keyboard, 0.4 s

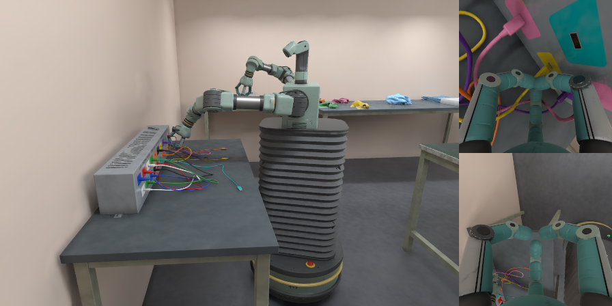R 78 219 1997, -31 93 21, 77 38 -52, 13, tips 0 -14 132, 12 7 132, -13 8 133. L -320 440 1525, -56 83 0, -83 -56 -1, 0, tips 0 5 131, 7 -3 132, -7 -3 131. Base. Camera 487, 0 30 95, 100 2 0

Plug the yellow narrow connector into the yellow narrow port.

R> x1 L> a5 r3 s2 z15
